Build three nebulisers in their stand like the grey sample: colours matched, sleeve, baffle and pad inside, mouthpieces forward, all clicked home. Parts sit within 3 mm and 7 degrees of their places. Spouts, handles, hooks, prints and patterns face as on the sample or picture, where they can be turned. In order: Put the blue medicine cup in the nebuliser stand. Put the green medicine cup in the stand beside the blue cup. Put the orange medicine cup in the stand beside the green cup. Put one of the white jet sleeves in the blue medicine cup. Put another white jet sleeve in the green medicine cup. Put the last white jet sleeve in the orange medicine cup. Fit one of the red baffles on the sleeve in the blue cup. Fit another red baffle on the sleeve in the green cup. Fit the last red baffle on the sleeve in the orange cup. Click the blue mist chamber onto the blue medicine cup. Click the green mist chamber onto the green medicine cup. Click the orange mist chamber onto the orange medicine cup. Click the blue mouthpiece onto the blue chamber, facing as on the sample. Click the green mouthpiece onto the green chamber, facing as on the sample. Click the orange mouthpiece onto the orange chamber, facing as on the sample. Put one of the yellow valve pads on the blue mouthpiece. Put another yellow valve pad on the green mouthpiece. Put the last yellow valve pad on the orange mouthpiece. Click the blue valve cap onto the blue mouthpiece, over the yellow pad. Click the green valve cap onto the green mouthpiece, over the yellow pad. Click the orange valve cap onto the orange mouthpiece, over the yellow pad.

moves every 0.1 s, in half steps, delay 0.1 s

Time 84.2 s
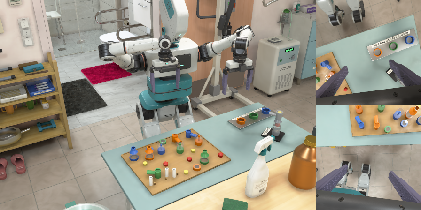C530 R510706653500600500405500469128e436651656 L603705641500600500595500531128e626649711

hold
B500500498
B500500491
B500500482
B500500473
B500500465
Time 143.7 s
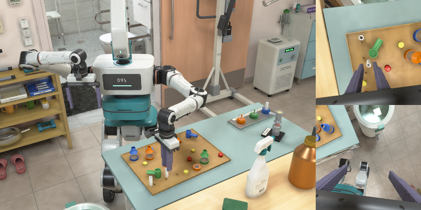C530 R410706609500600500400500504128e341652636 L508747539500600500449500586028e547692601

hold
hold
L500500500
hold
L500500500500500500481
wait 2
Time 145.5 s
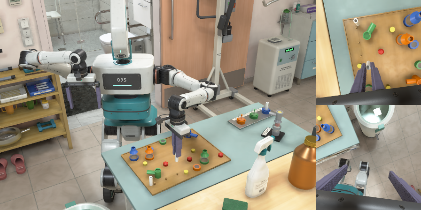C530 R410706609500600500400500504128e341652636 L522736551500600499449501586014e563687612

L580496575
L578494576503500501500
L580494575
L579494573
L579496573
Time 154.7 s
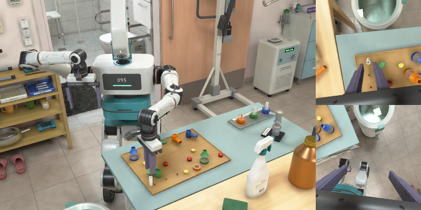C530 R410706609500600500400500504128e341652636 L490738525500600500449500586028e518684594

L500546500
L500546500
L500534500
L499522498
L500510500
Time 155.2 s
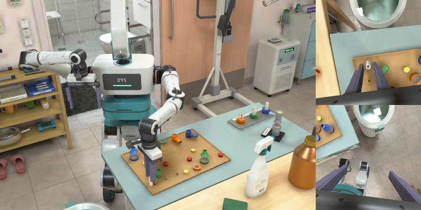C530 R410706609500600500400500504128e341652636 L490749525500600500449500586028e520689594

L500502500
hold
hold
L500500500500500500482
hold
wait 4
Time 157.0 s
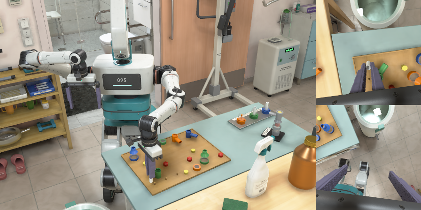C530 R410706609500600500400500504128e341652636 L491744526500600500449500586014e520688594

L557448554
L571474568503500501500
L577488574e609502542
L578496576e604494553
L580498578
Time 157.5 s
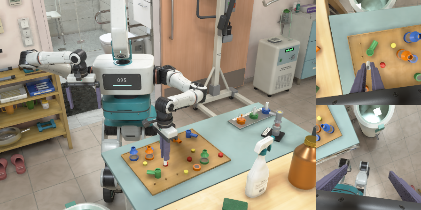C530 R410706609500600500400500504128e341652636 L508733543500600499449501586014e547685602

L578500579
L578498576
L578498576
L578498576
L578498576
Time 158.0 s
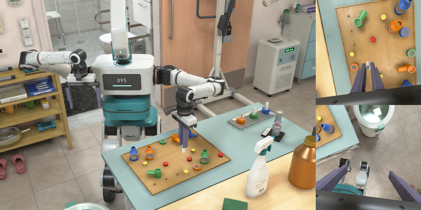C530 R410706609500600500400500504128e341652636 L530733564500600499449501586014e571687620

L577498574
L577498574
L577498574
L578498576
L577498574
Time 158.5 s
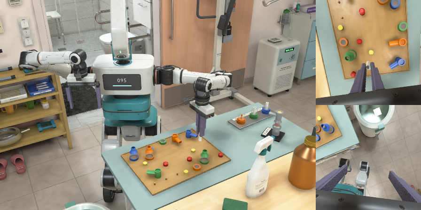C530 R410706609500600500400500504128e341652636 L552732584500600499449500586014e586689644

L576496575
L576496575
L577498574
L579498573
L577496574
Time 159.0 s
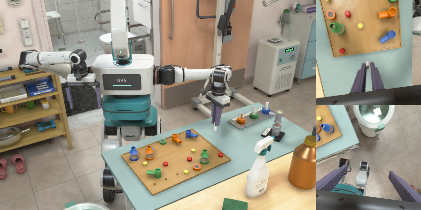C530 R410706609500600500400500504128e341652636 L574731605500600500450500586014e591692671

Re500498500 L577496574e489492585
L577498574e482474587
L577498574e476458581
L576496572e471454575
L576496572e468448565
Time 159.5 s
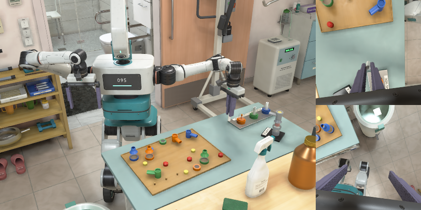C530 R410706609500600500400500504128e341652636 L596731626500600500449500586014e587687695

L576498572e466444555
L568500566e474464538
L556504555
L538510535
L522512519
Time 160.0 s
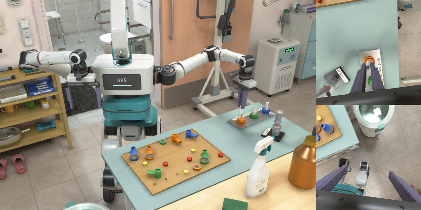C530 R410706609500600500400500504128e341652636 L614731644500600500449500586014e580677709

L508506509
L502502503
hold
hold
L499506498
L499512498
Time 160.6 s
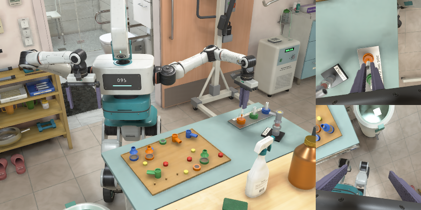C530 R410706609500600500400500504128e341652636 L616732645500600500449500586014e579677710

L500520500
L500524500
L500524500
L500524500
L500524500
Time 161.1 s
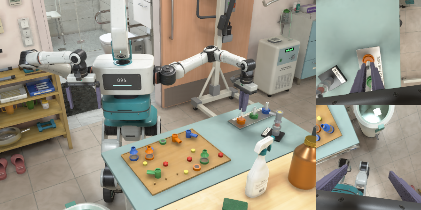C530 R410706609500600500400500504128e341652636 L616737645500600500449500586014e579678710

L500524500
L500516500
L500510500
hold
hold
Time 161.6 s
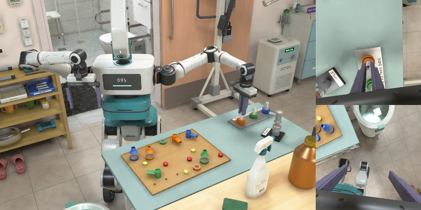C530 R410706609500600500400500504128e341652636 L616743645500600500449500586014e579679710

L500502500500500500511
hold
hold
hold
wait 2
L500482500
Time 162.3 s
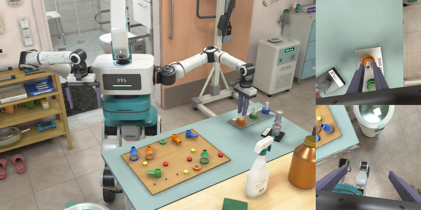C530 R410706609500600500400500504128e341652636 L616743645500600500449500586025e579679711

L495464496500500500513
L475450475e508496486
L454448453e512498478
L440468439e517498468
L430490430
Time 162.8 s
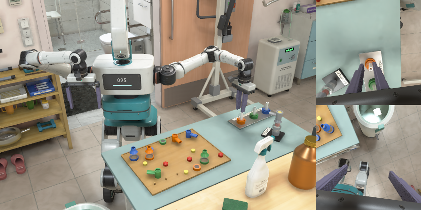C530 R410706609500600500400500504128e341652636 L611733640500600500449500586037e580677708

L427502425
L427506425
L427508425
L426508428
L426508428
